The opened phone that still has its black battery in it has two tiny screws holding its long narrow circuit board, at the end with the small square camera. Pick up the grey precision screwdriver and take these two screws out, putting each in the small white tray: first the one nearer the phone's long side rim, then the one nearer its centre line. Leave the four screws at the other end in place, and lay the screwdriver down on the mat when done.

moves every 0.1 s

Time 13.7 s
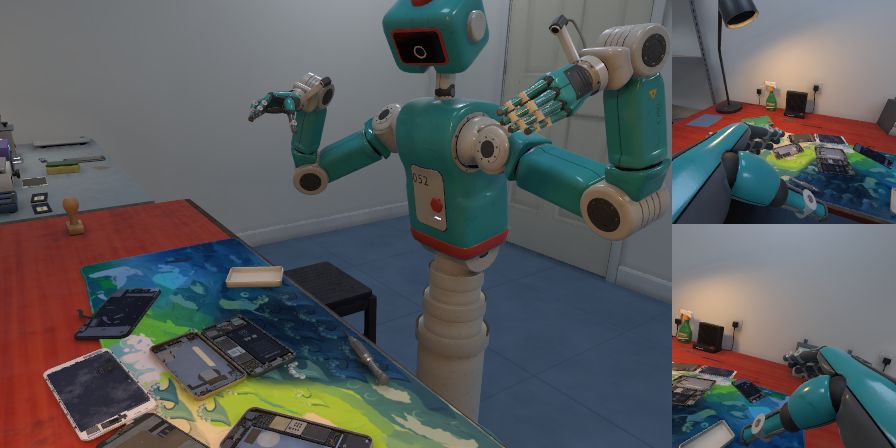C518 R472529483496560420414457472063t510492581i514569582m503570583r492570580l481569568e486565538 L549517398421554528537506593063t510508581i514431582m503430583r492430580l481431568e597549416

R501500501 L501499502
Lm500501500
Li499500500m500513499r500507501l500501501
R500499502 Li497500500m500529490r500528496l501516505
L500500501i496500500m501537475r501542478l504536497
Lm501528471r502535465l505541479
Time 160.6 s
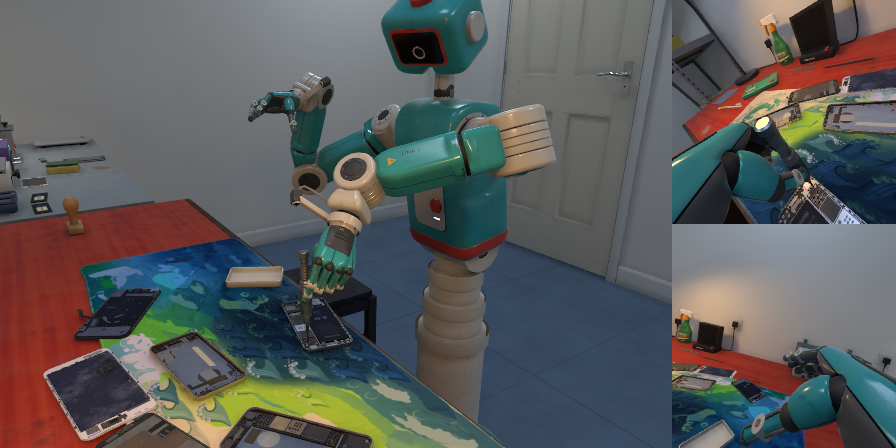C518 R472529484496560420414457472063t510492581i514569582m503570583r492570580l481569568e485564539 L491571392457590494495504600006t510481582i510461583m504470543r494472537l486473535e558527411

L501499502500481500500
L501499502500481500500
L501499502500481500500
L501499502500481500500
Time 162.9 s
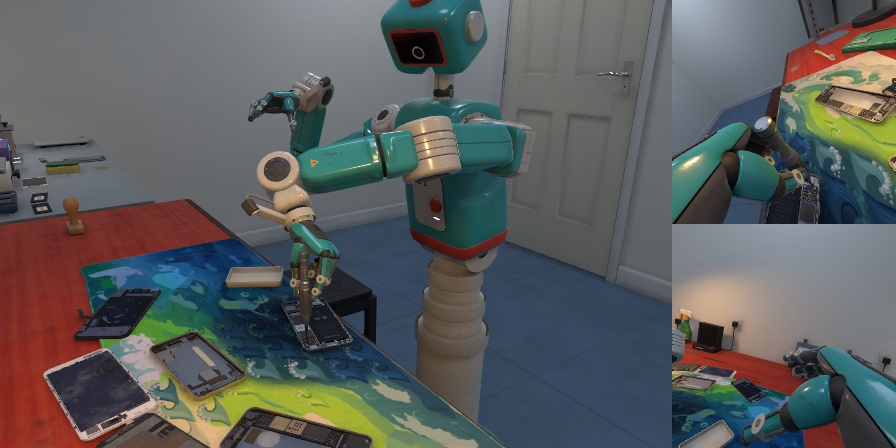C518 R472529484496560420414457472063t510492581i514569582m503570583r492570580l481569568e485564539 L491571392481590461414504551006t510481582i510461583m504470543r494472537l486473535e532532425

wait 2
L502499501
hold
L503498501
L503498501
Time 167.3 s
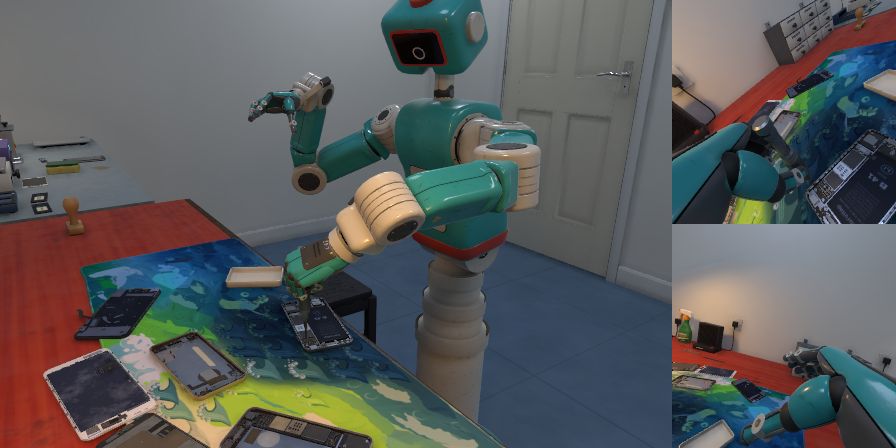C518 R472529484496560420414457472063t510492581i514569582m503570583r492570580l481569568e485564539 L489570392487590541598505520005t511480582i511460583m504470543r494472537l486473535e555538411

L505496499500499500500
L512489492500495500500
L519487485500490500500
L525492480500486500500
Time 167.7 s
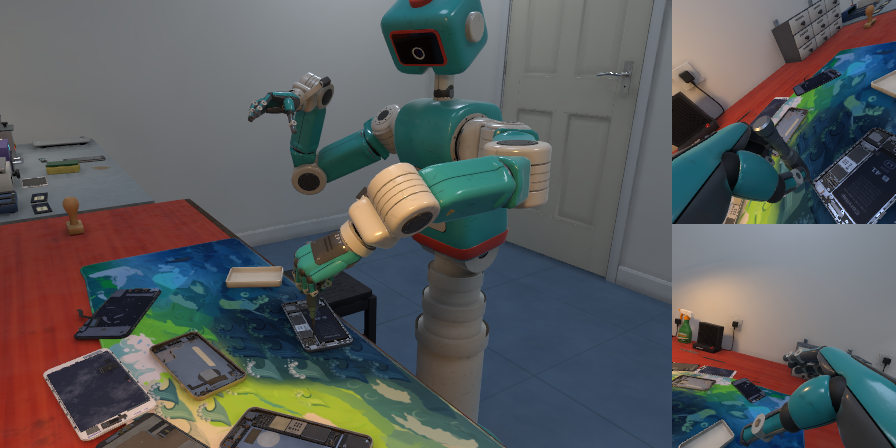C518 R472529484496560420414457472063t510492581i514569582m503570583r492570580l481569568e485564539 L493567388484590541596505527005t510480582i511460583m504470543r494472537l486473535e559537410

L528499478501484499500
L528501477501483499500
L528501477501482499500
L528501477500482499500
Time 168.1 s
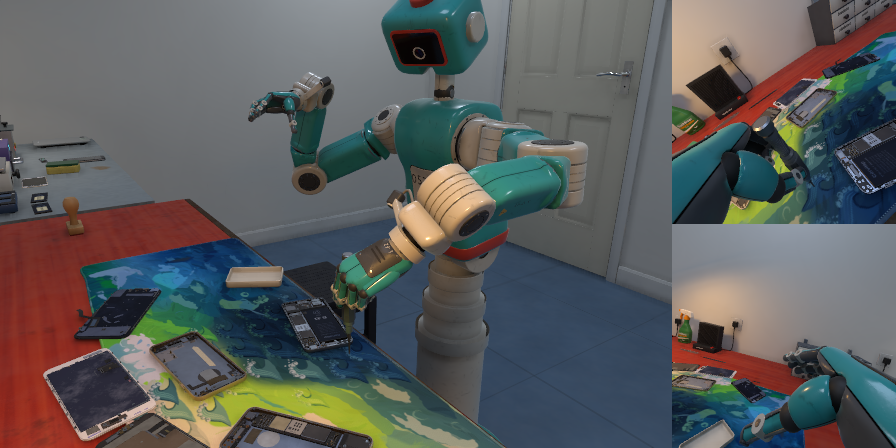C518 R472529484496560420414457472063t510492581i514569582m503570583r492570580l481569568e485564539 L504567378475590537587503550005t510480582i511460583m504470543r494472537l486473535e570536408

L528501477500483498500
L528501477500483498500
L528502478500483499500
L527503479500482499500
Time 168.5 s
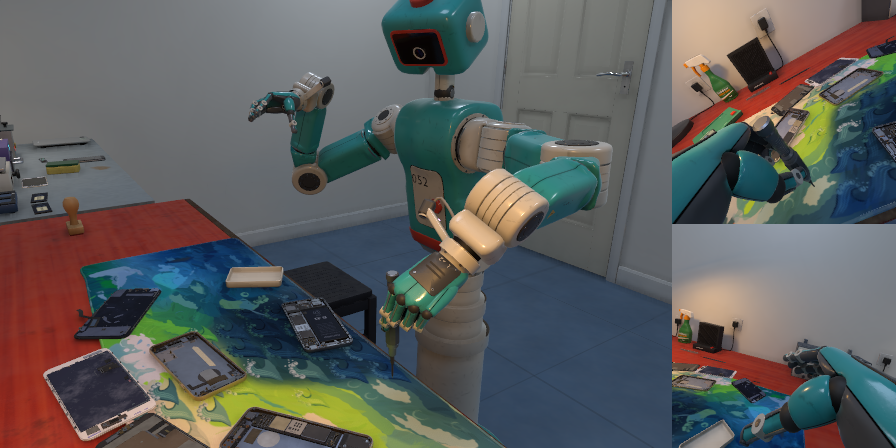C518 R472529484496560420414457472063t510492581i514569582m503570583r492570580l481569568e485564539 L516568367469590530571501570005t510480582i511460583m504470543r494472537l486473535e577537408

L523506482501485499500
L515510489500491499500
L507511496
L502508500500499500500
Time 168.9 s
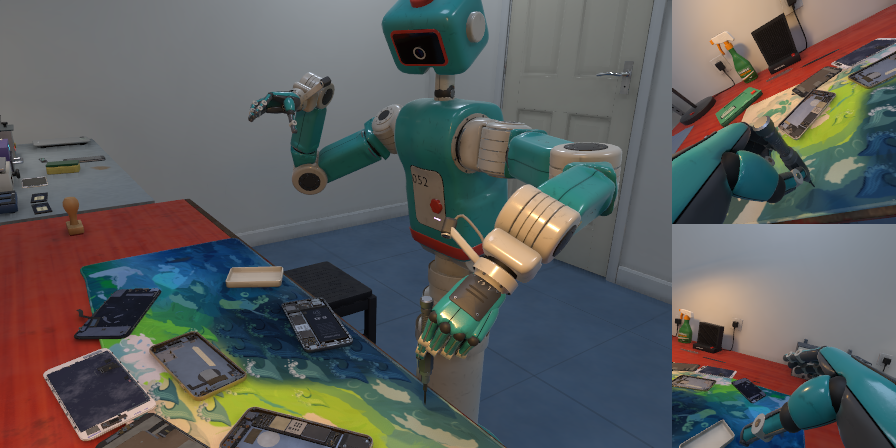C518 R472529483496560420414457472063t510492581i514569582m503570583r492570580l481569568e485564539 L522571362466590526560500580005t510480582i511460583m504470543r494472537l486473535e579538409

L499504503499500499500e496496499
L495502507496500495500e496493499
L492501509493500491500e496495500
L490501510492500490500
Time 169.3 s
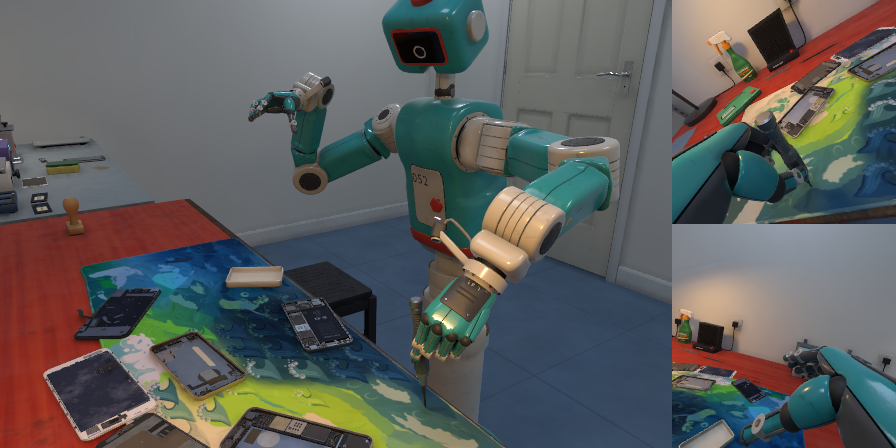C518 R472529484496560420414457472063t510492581i514569582m503570583r492570580l481569568e486564539 L521573363472594521560500580005t511480582i511460583m504470543r494472537l486473535e579536409

L490502510492500490500
L491503509493500490500
L491503509493500491500
L491504509493500491500
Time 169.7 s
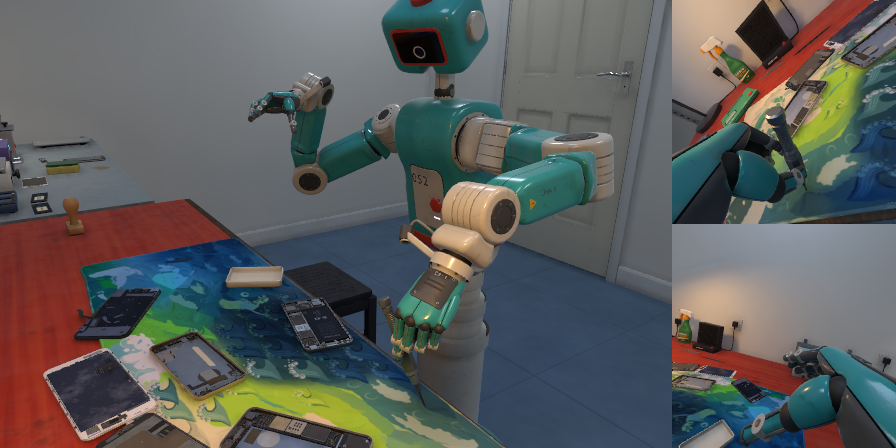C518 R472529484496560420414457472063t510492581i514569582m503570583r492570580l481569568e486564539 L517574366485598511560500580005t511480582i511460583m504470543r494472537l486473535e576535408

L492505509493500490500
L492505509492500490500
L493505509492500491500
L493506508493500491500
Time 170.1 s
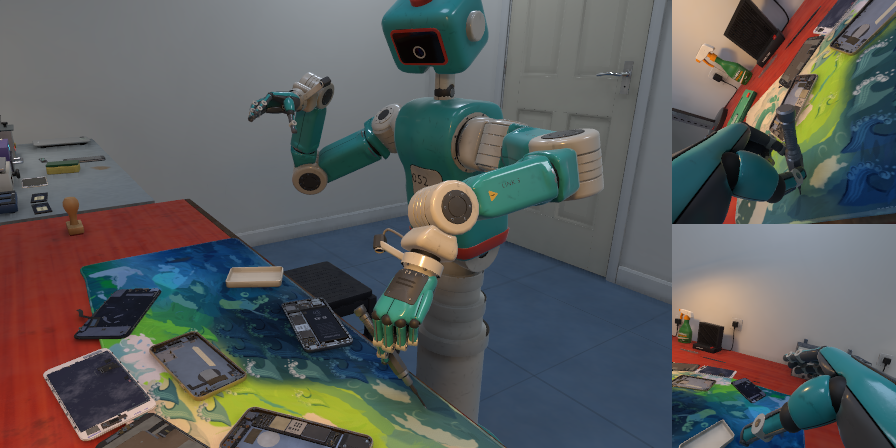C518 R472529484496560420414457472063t510492581i514569582m503570583r492570580l481569568e485564539 L514577369499600500560501580005t510480582i510460583m504470543r494472537l486473535e573534408

L493507508493500491500
L494508507493500490500
L495508507493500490500
L495509507493500491500
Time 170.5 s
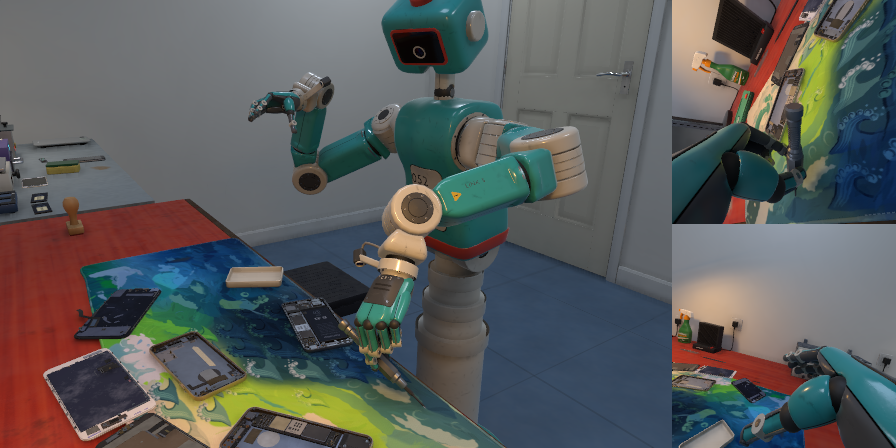C518 R472529484496560420414457472063t510492581i514569582m503570583r492570580l481569568e486564539 L511580371513599490560500580005t510480582i510460583m504470543r494472537l486473535e567534409

L496509506493500491500
L496510505493500491500
L497510505492500490500e481501504
L498510504492500490500
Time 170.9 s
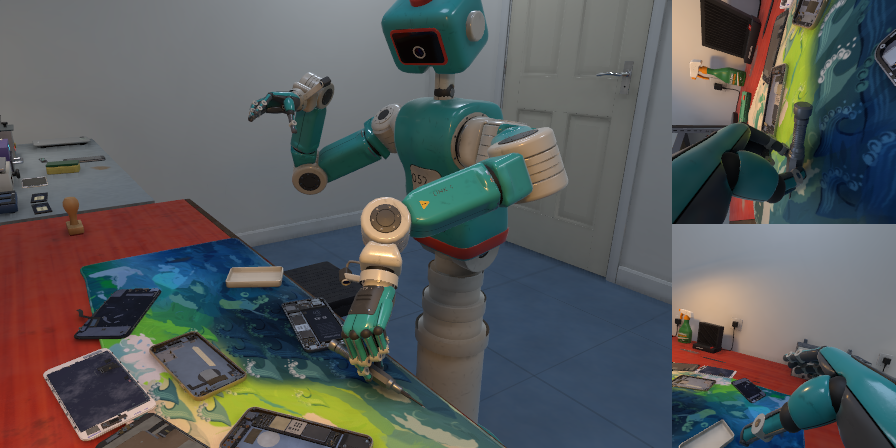C518 R472529484496560420414457472063t510492581i514569582m503570583r492570580l481569568e486564539 L509585372527594480560500580005t510480582i510460583m504470543r494472537l486473535e560534410

L499508504494500492500
L500504503
hold
hold
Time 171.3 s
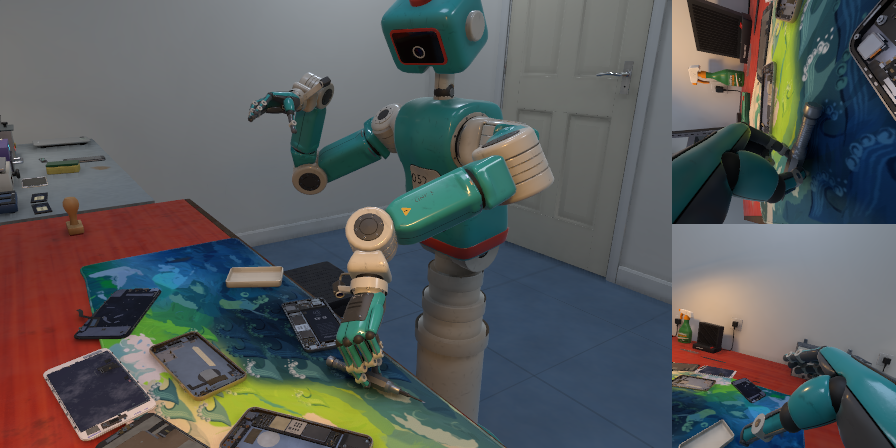C518 R472529484496560420414457472063t510492581i514569582m503570583r492570580l481569568e486564539 L509587373534591475560500580005t510480582i510460583m504470543r494472537l486473535e557535410

hold
hold
L501499500
hold
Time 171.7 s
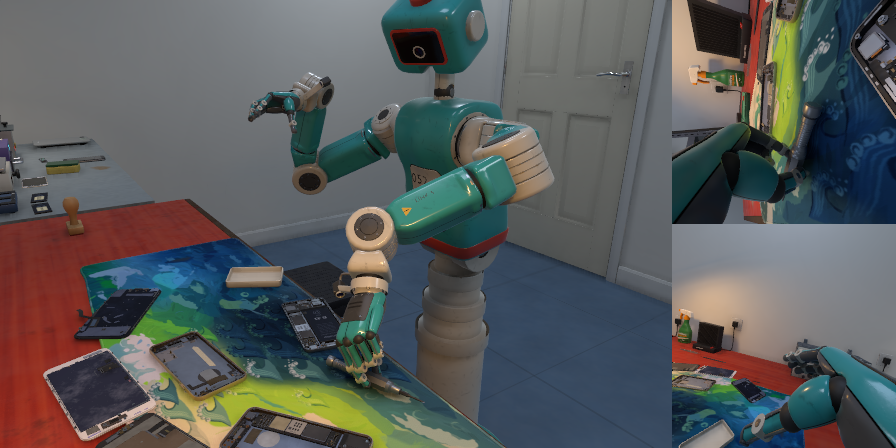C518 R472529484496560420414457472063t510492581i514569582m503570583r492570580l481569568e486564539 L509587373533591475560500580005t510480582i510460583m504470543r494472537l486473535e557535410

hold
hold
Lt500495499i501506499
Lt500499500i500501500
Lt500502500i500498500
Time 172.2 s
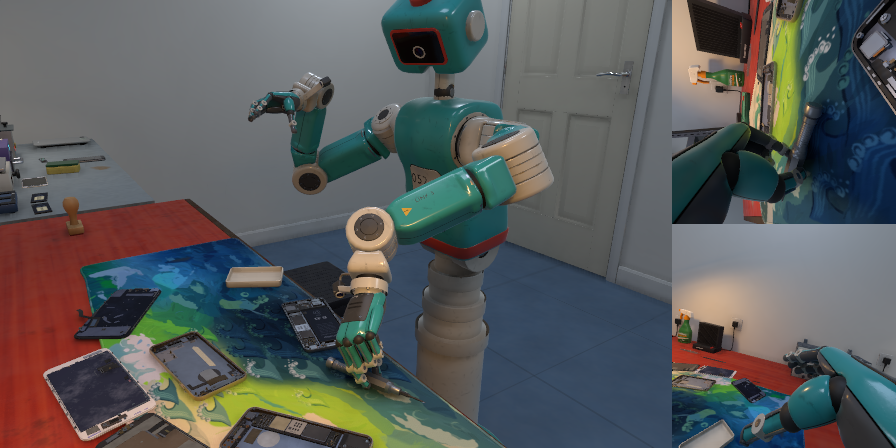C518 R472529484496560420414457472063t510492581i514569582m503570583r492570580l481569568e486564539 L509587373533591475560500580006t510481582i511460584m504470543r494472537l486473535e557535410

Lt500504500i499496499
Lt500507500i500492499m500500501r500500501l500500501
Lm500499502r500500502l500501502
Lt500502500m500501504r500501503
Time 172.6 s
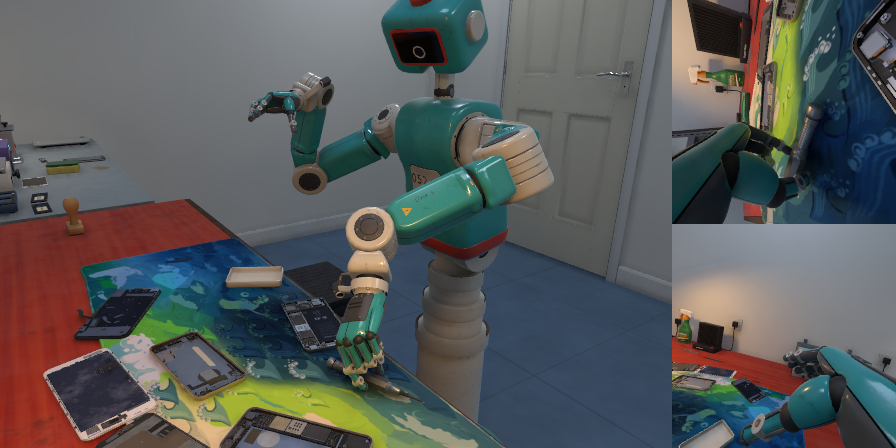C518 R472529484496560420414457472063t510492581i514569582m503570583r492570580l481569568e486564539 L509587373533591475560500580015t510487582i510453583m504470543r494472538l486473535e557535410

Li500499500m500500504
L501495501r500502503l500500501
L501486501m500500503l500500501
L499477503t500505500i500496500m500501502r500500503l500500503
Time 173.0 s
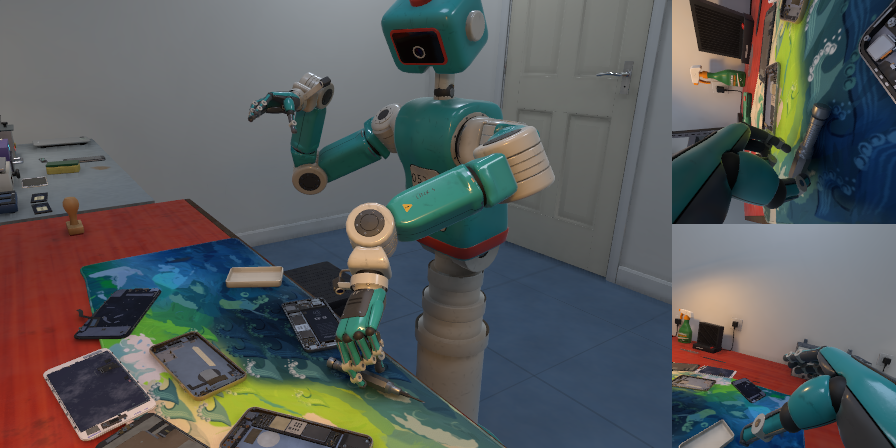C518 R472529484496560420414457472063t510492581i514569582m503570583r492570580l481569568e486564539 L509585372533591475560500580015t510486582i510452583m504470548r494474542l486474537e558534410

L495470508
L494473509t500504500
L497485506
hold
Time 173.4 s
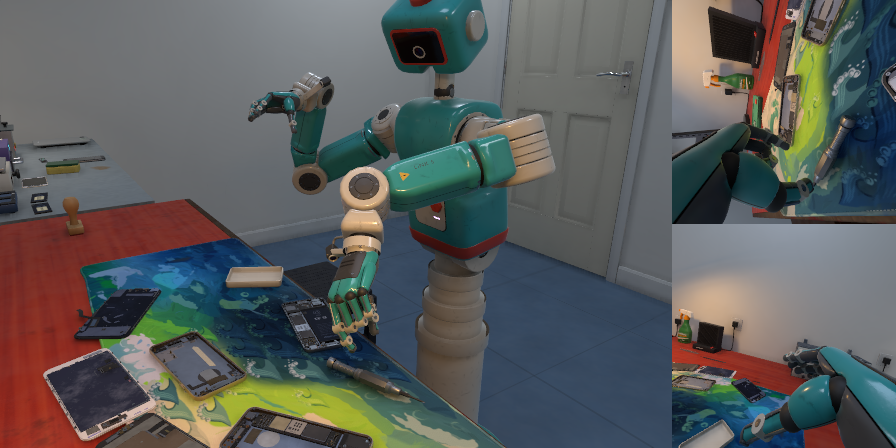C518 R472529484496560420414457472063t510492581i514569582m503570583r492570580l481569568e486564539 L507575375533591475560500580021t510491582i510448583m504471549r494473544l486474539e558530411

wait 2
Lt500502500i499497500
Lt500507500i499492499
Lt500512499i500487498
Lt500514498i500486498
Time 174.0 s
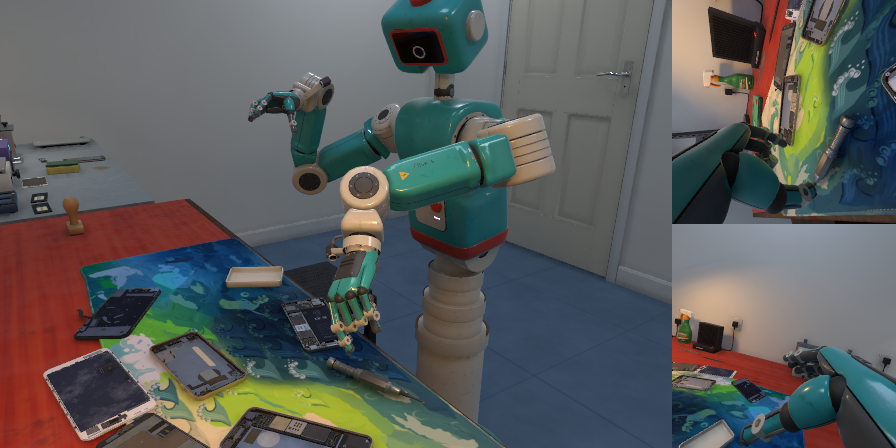C518 R472529484496560420414457472063t510492581i514569582m503570583r492570580l481569568e486564539 L507575375533591475560500580031t510496582i510441582m504471549r494473544l486474539e558530411

Lt500511498
Li500495499
Lt500503499
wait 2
Rt510506502i500504498m500502500
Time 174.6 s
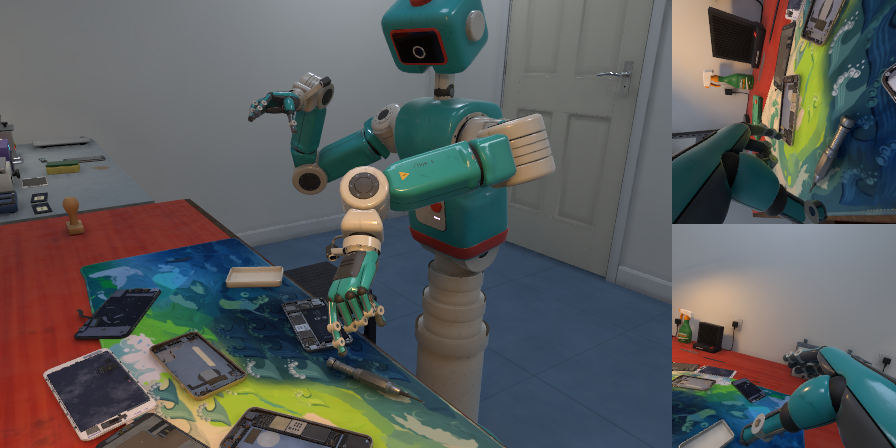C518 R472529484496560420414457472063t510492581i514569582m503570583r492570580l481569568e486564539 L507575375533591475560500580047t510508580i510431580m504471549r494473544l486474539e558530411

Rt530523499i501512494m500509498r500504499l500501499
Rt539544488i503518489m500517495r499511496l498503498
Rt529558474i503521485m500524490r497521488l495507495
Rt503556469m500522487l493513489
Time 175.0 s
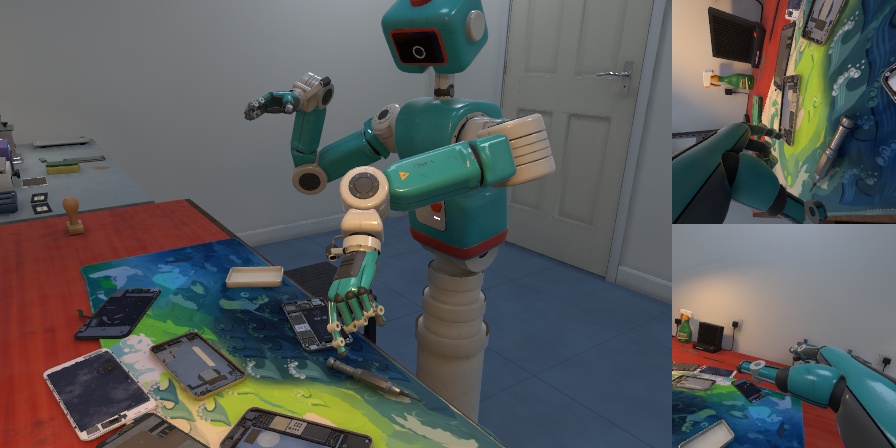C518 R472529484496560420414457472046t550529572i516584574m503586578r491581576l480570567e486564539 L507575375533591475560500580047t510508580i510431580m504471549r494473544l486474539e558530411

Rt488539477m500512491l494509492
Rt487519489m500505495r499504496
Rt492504499i499496504m500498502r500501499
Rt496493506i495478514m500478512r500488508l500496503
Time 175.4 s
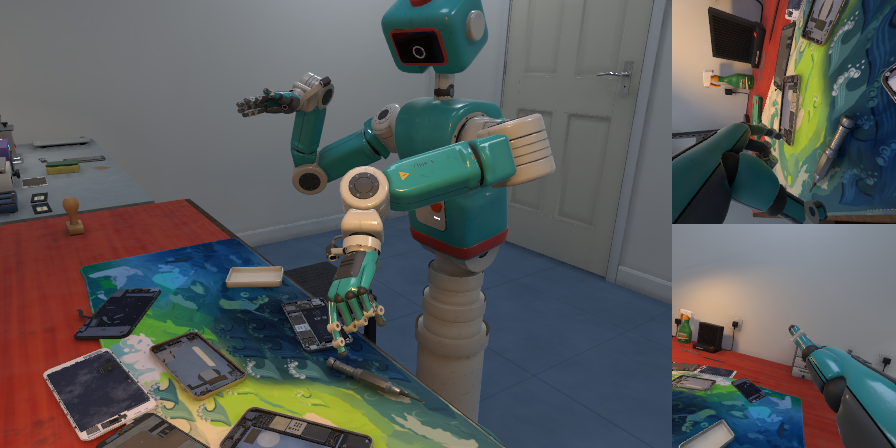C518 R472529484496560420414457472018t540567550i517591568m502599570r489592568l474579559e486564539 L507575375533591475560500580047t510508580i510431580m504471549r494473544l486474539e558530411

Rt493483508i494455517m500444506r502458510l503475511
Rt487475506i496449510m501436483r504438490l509452500
Rt479470498i499462502m502454470r504448468l510453482
Rt483478496i500481498m501481474r503474466l505470471
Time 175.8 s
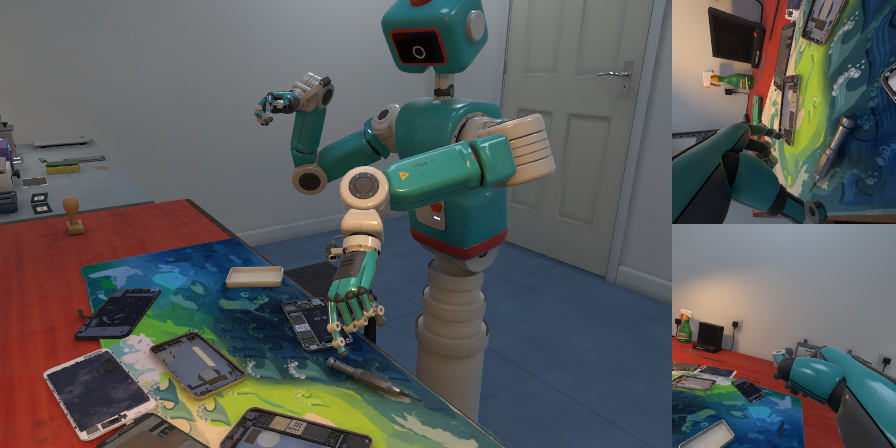C518 R472529484496560420414457472000t526544558i511539584m503533562r492532564l482535562e486564539 L507575375533591475560500580047t510508580i510431580m504471549r494473544l486474539e558530411

Rt488486496i500493498l503490480
Rm500499495l503499493
R502501499500500501500l501500497 Lt500499499i500502498
R506510485502497505500t499499499r500500499 L497500505500494503500t500492495i500511492
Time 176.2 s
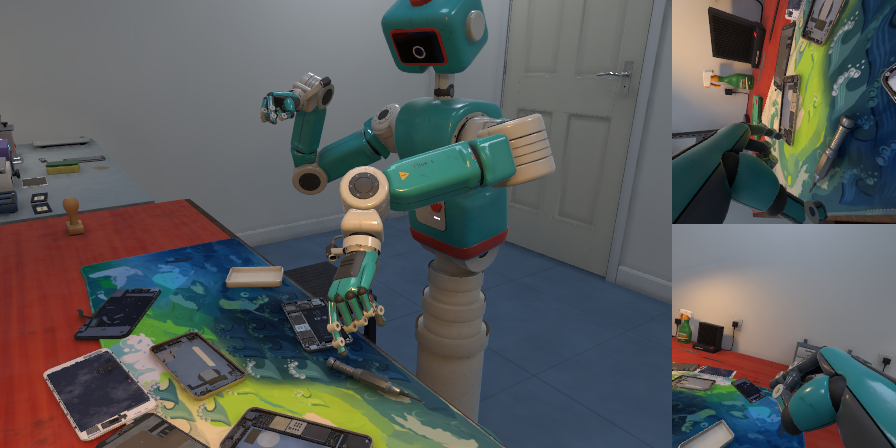C518 R472529483495560420414456472000t514530554i511532582m504529550r494527544l485525542e486565539 L507575375533591475560500580046t510507579i510431580m504471549r494473544l486474539e558530411

R511520469505494510500 L493501509501487506500t500489493i500511493
R514526460506493513500l500500499 L492502511501484508500t500489493i500511494
R515528458506492514500 L492501511501483508500t500490496i501510498
R515527458506492514500 L492501512501483508500t500490499i501512500
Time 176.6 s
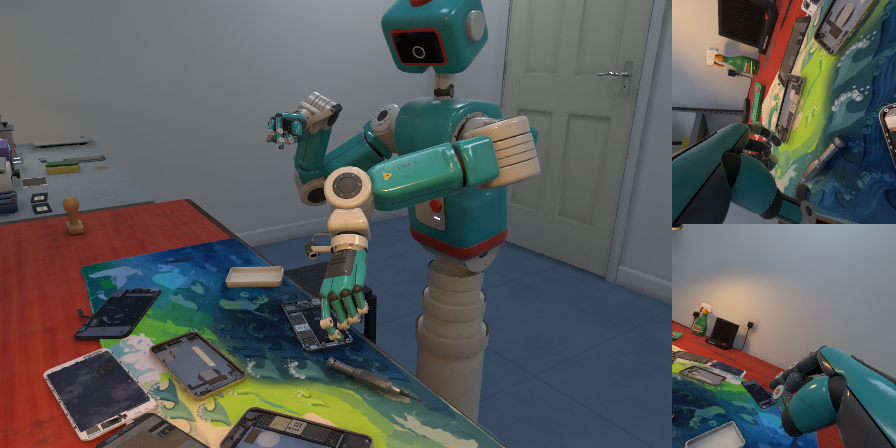C518 R477539468492565424426446461000t514530553i511532582m504529549r494527543l485526540e488571532 L503576379529594483542504591027t510495572i510446573m504471549r494473544l486474539e553531412

R514527458507492514500 L491502512501483508500t501489500i501512500
R514527458507492514500 L491502512501483508500t501491500i501511500
R515528459506492513500 L492501512502483508500t501493500i501505500
R515527459506492513500 L492501512502483508500i501504500
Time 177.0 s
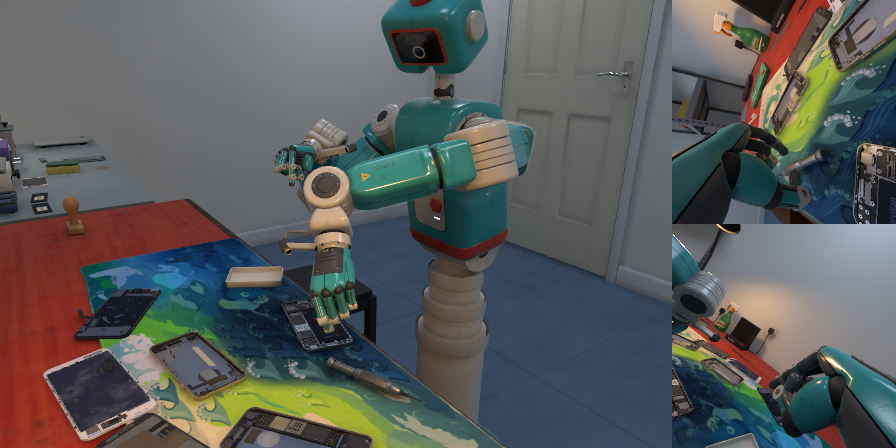C518 R483551450487570430443437447000t514530553i511532582m504529549r494527543l485525540e492575523 L499577383521597491517505598009t511484572i511459573m504471549r494473544l486474539e547532414

R515527459506493514500 L492502512501483508500t500496500i500501500
R514527459506493514500 L492502512501483508500t500500499i501505498m500500499r500500499l500500499
R514528459506492513500 L492501512501483508500t500498500i500501500m500499500r499500500l501500500
R513529461506493512500 L492501512501483508500t500497500m500500501
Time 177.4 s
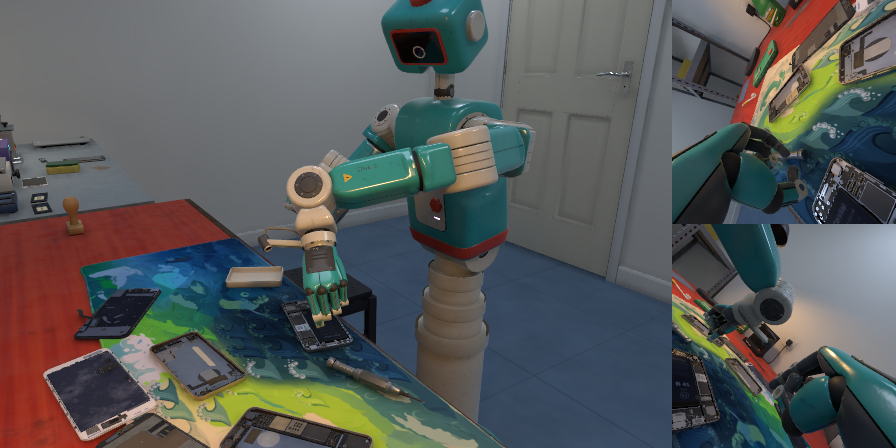C518 R488564432480573435463433436000t514530553i511532582m504529549r494527543l485525540e497577513 L494578388511599497491504600005t511481572i512462572m504471548r494473543l486474539e542534417

R511531464505494511500 L492502512501483508500t501499499i500501500m500500501e484502512
R508537472503496507500 L493508511501486507500t501495498i501505498m500500499r500500499l500500499
R505541480 L495513509500489506500t500499499i500501499m500500499r501500500l500501500
R502534488 L498516506500493503500t500496499i500503499m500500499r500500499l500500499
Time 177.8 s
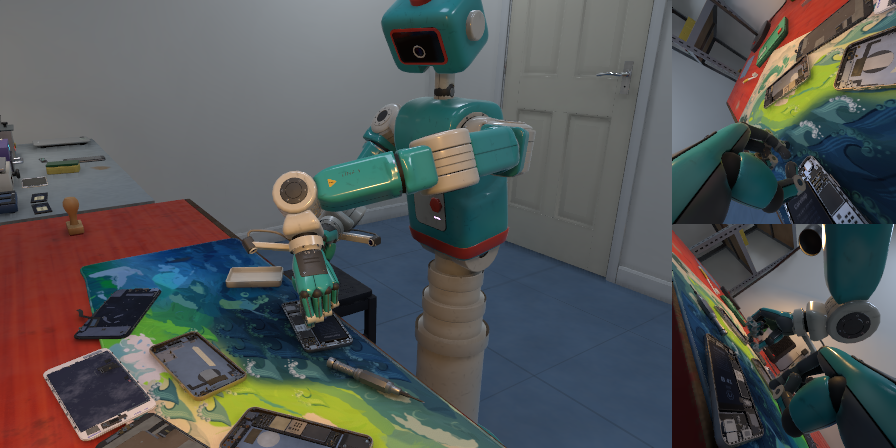C518 R492579419476574437474433431000t514530553i511532582m504529549r494527543l485525540e503579506 L491582392501600499471501596000t512477571i513464572m504471548r493473543l486474539e537536421

R501522494 L500515503t500500501i499497501m500500501r500500501l500500501
R500510498 L501509502t500500501
hold
hold
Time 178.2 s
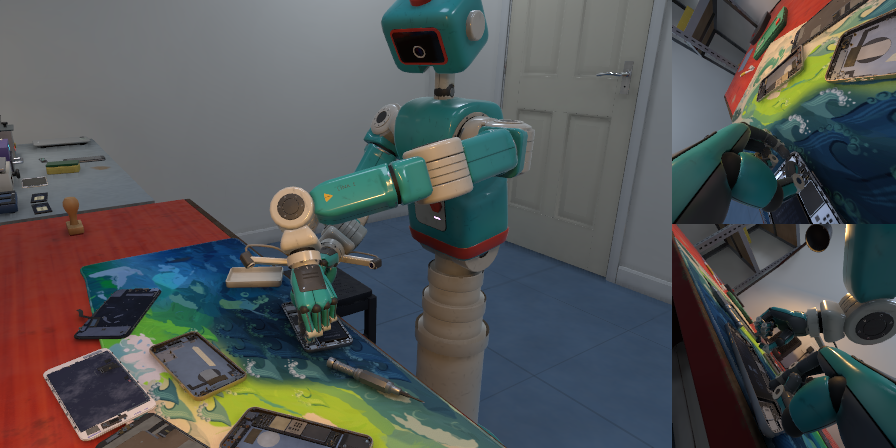C518 R492585417476574437474433431000t514530553i511532582m504529549r494527543l485525540e506581505 L490586392500600500468501595001t512477572i512461572m504471549r493473544l486474540e536538422

L502499502
hold
hold
R501499502
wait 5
R501498502 L502499503
hold
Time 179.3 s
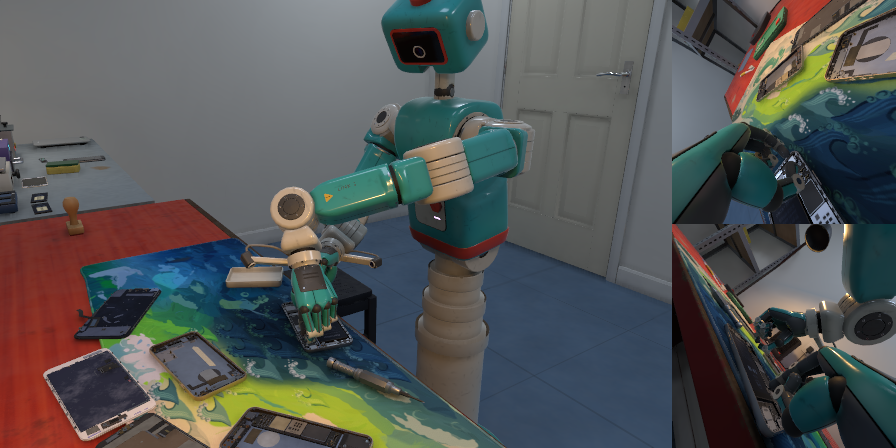C518 R492585417476574437474433431000t514530553i511532582m504529549r494527543l485525540e506581505 L490586392500600499468501595001t512477572i512461572m504471549r493473544l486474540e536538422

hold
hold
R500501502
R500505502
R501507502
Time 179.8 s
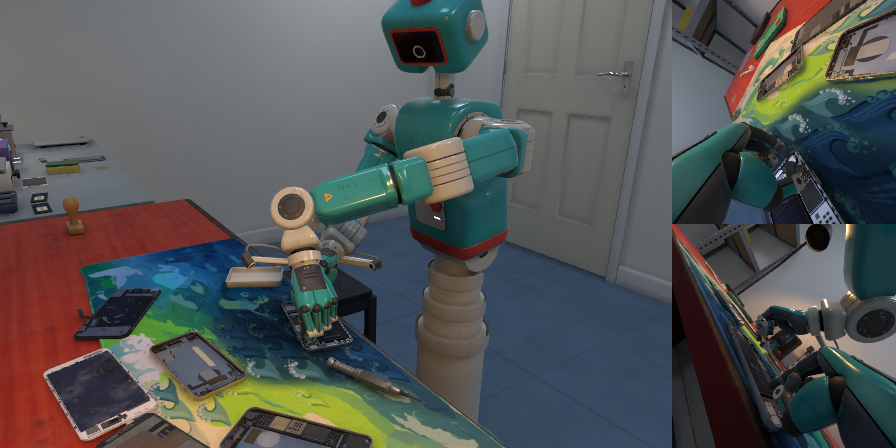C518 R492586417476574437474433431000t514530553i511532582m504529549r494527543l485525540e506581505 L490586392500600499468501595001t512477572i512461572m504471549r493473544l486474540e536538422

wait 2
Ri500499500
hold
R500500501i500500501
R500501501
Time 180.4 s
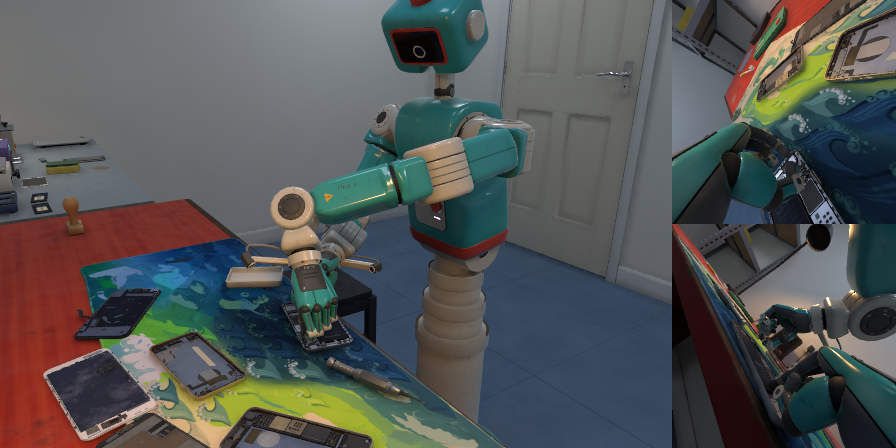C518 R492587417476574437474433431000t514530553i511532582m504529549r494527543l485525540e507581505 L490586392500600499468501595001t512477572i512461572m504471549r493473544l486474540e536538422

hold
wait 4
R501501501 L502500502
L502502502
L501503502
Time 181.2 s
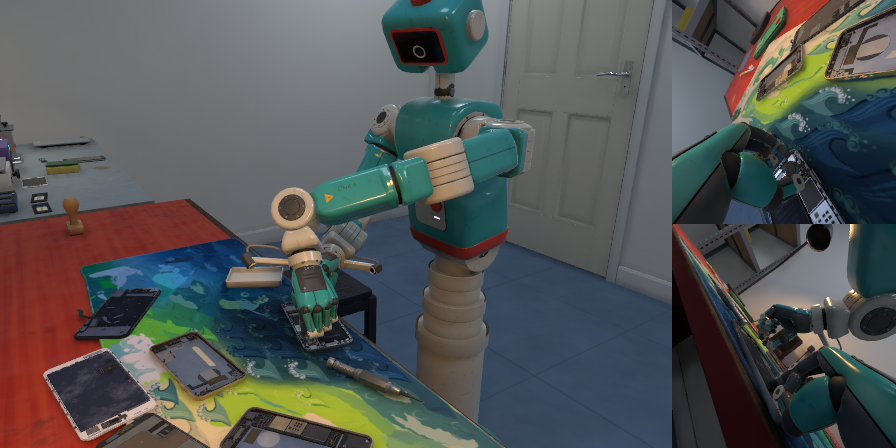C518 R492588417476574437474433431000t514530553i511532582m504529549r494527543l485525540e507581505 L491587392500600499468501595001t512477572i512461572m504471549r493473544l486474540e536539422

L501503502
L501503502
L502502502
L502501502
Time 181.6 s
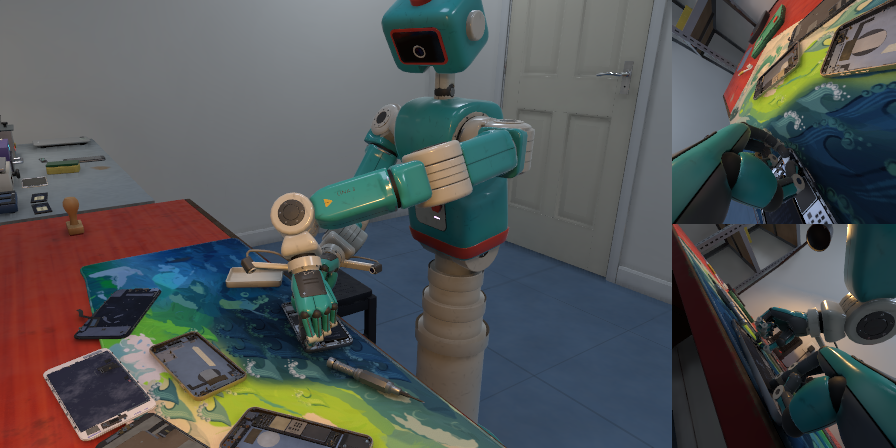C518 R492588417476574437474433431000t514530553i511532582m504529549r494527543l485525540e507581505 L490589393500600499468501595001t512477572i512461572m504471549r493473544l486474540e535540422

hold
R500501501
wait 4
L501500501
hold
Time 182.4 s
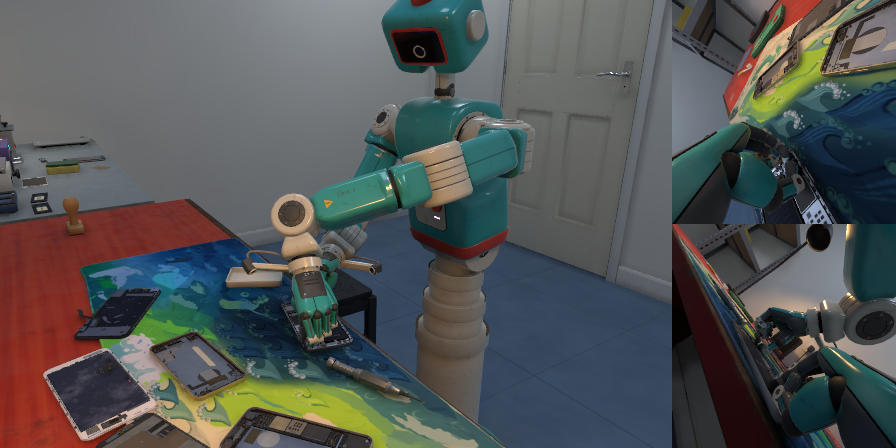C518 R492588417476574437474433431000t514530553i511533582m504529549r494527543l485525540e507581505 L490589393500600499468501595001t512477572i512461572m504471549r493473544l486474540e535540422

L501500501
hold
hold
Li500499501
hold
Ri500499499
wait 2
Ri499500500
Lt500495500i500504500
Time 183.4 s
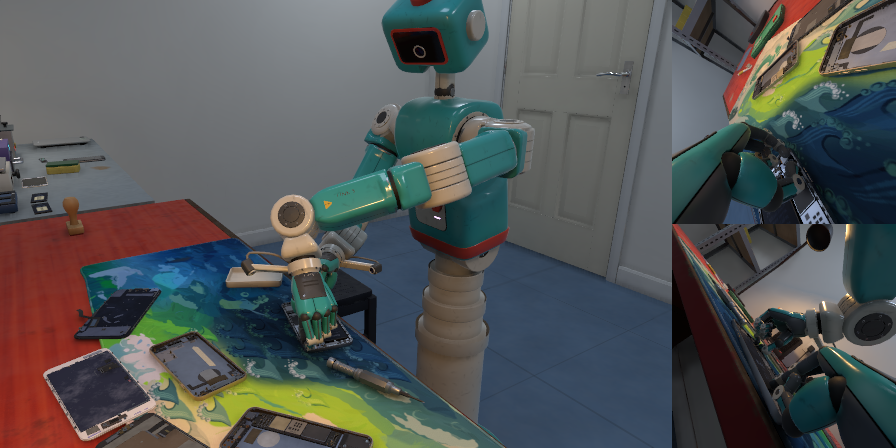C518 R492588417476574437474433431000t514530553i511532582m504529549r494527543l485525540e507581505 L490589393500600499468501595001t511477572i512461573m504471549r493473544l486474540e535540422

Li500505500
Ri500498499
Lt500496500i501504499
Lt500499499i500502499r500500499l500500499
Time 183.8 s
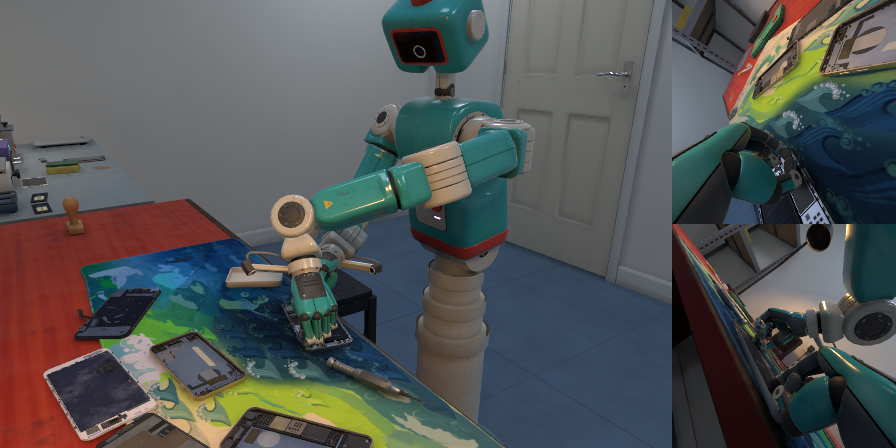C518 R492588417476574437474433431000t514530553i511533582m504529549r494527543l485525540e507581505 L490589392500600499468501595000t511473573i512465573m504471549r493473544l486474540e535540422

Ri500499499 Lt501498498i501503498m500500498r500500498l500500498
Ri499500500 Lt500498498
Lt501497498i501504498m500500498r500500498
Ri500496499 Lm500500498r500500498l501500498
Lm500500498
hold
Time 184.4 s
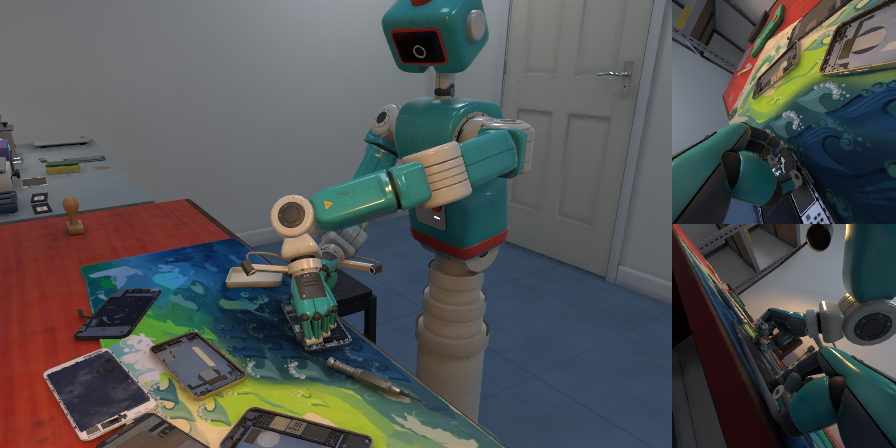C518 R492588417476574437474433431000t514530553i511533582m504529549r494527543l485525540e507581505 L490589392500600499468501595000t512474572i513466573m504471545r493473541l486474536e535540422

hold
Ri500496498 L501499502
hold
Ri501495498
Ri500498499
Ri501495498
Ri500498499
Ri501495498
Ri500498500
Ri501494498 L501498502
hold
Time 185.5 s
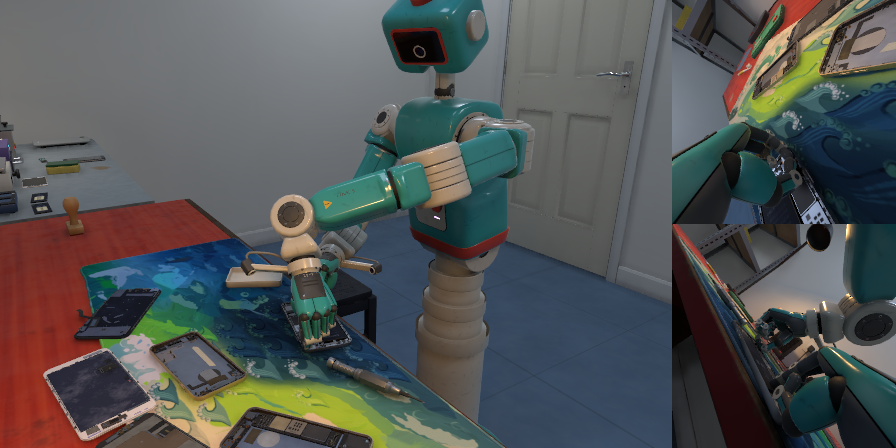C518 R492588417476574437474433431000t514530553i511532582m504529549r494527543l485525540e507581505 L490589392500600500468501595000t512473572i513466573m504471545r493473541l486474536e535540422

L502497502
Ri501494498 L502497502t500497499l500499500
Ri501494498 L502497502
L501496502
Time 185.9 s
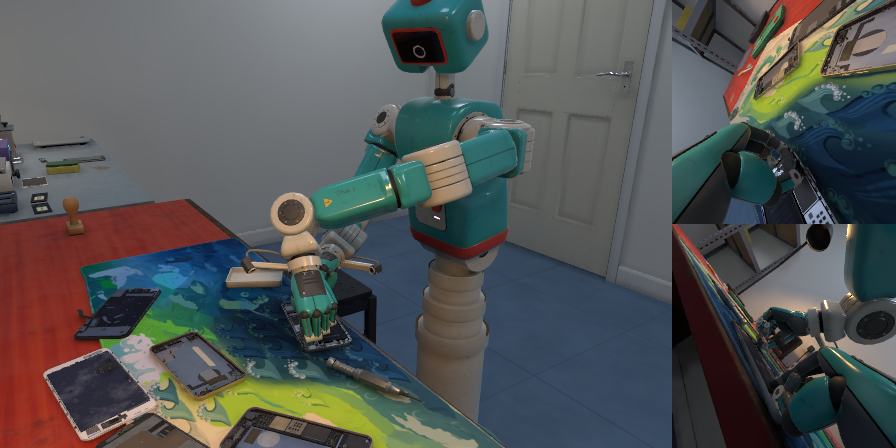C518 R492588417476574437474432431000t514530553i511532582m504529549r494527543l485525540e507581505 L490588393500600499468501595000t511473572i513466573m504471545r493473540l486473536e535540422

L501495501
L501495501i500504498m500500499r500499499
Ri501495498 L502494502t500496498l500500499
L502493502t500497498i500503498
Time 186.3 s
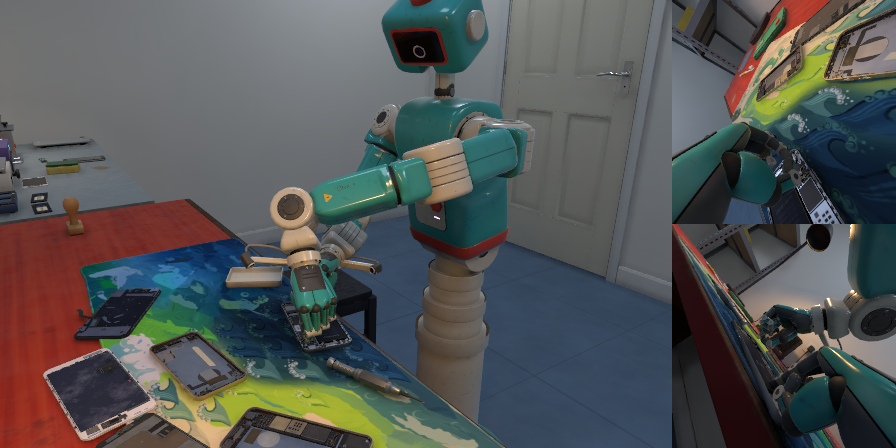C518 R492588417476574437474432431000t514530553i511531582m504529549r494527543l485525540e507581505 L490586393500600499468501595000t511473572i512466573m504471545r493472540l486473536e536539422

L502495502
L501497502t501497499
Ll500500501
hold
Ri500496499
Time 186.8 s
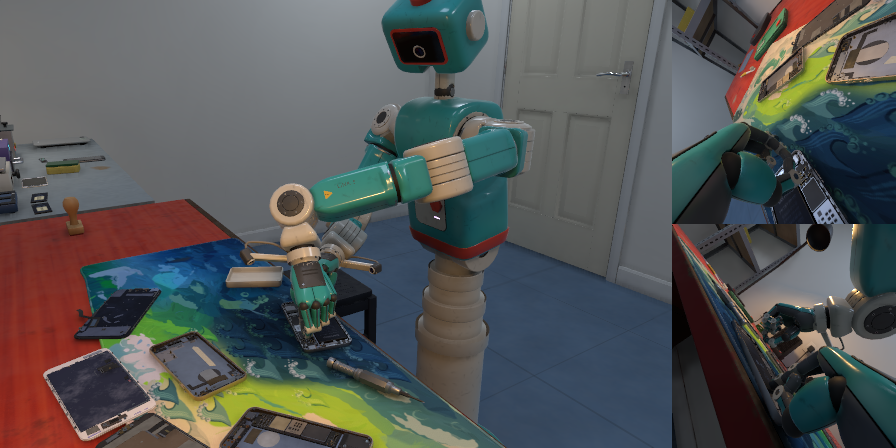C518 R492588417476574437474432431000t514529553i512531582m504529549r494527543l485525540e507581505 L490585393500600500468501595000t511473572i512466573m504471545r493472540l486473536e536538422

R501500502
hold
R500501501i501495498
hold
Lt501498498
R501501502
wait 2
Li501502499
Lt500499499i500500499m500500501r500500501
Lt500502500i500497500r500501502l501501502
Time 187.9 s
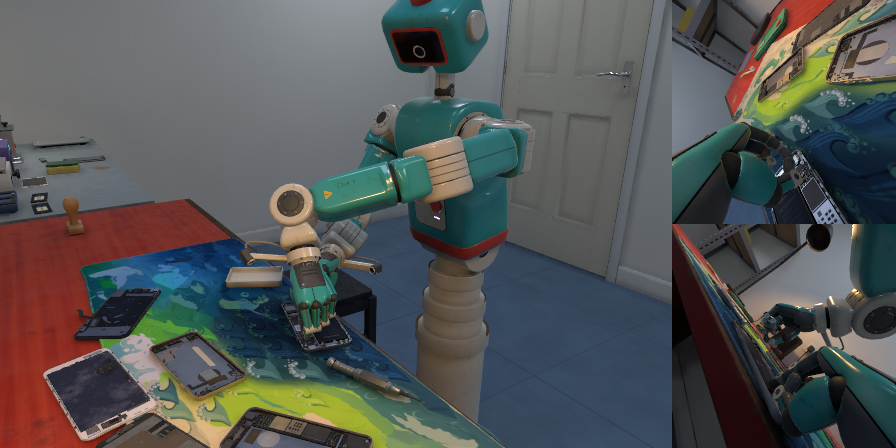C518 R492588417476574437474433431000t514530553i511532582m504529549r494527543l485525540e507582505 L490585393500600499468501595000t512473571i513466572m504471545r493472540l486473536e536538422

Lt499504501i499494501m500500504r500500502
Lt500504501i499496501m500500502
Ri501494498 Lm500500503r500500501l500500501
L502500502r500500501l500500501
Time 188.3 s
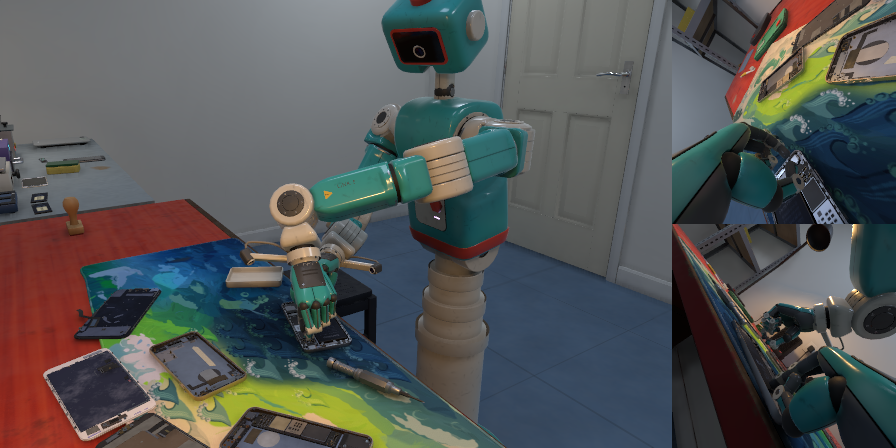C518 R492588417476574437474433431000t514530553i511532582m504529549r494527543l485525540e507582505 L490585393500600499468501595001t511477572i512461573m504471548r494473542l486474538e536538422

L502504502
L502508502r500500501
L502506502
hold
